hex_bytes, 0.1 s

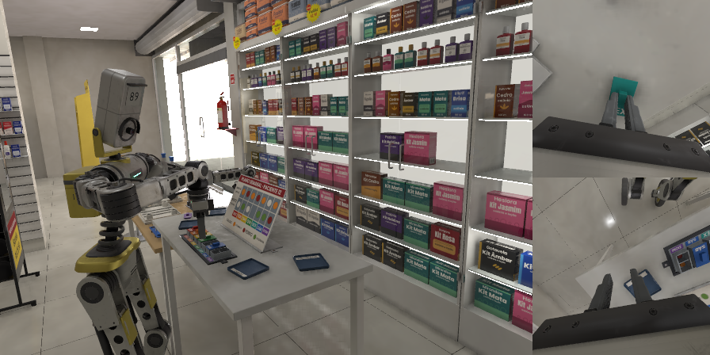R -231 409 1123, 0 100 0, -24 0 97, 32. L -107 565 1869, 0 100 0, 39 0 92, 13. Base. Camera 589, -1 20 98, 100 5 0

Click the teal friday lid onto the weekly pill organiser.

800800800800800800B5B8008017A7800800800EBE800800800
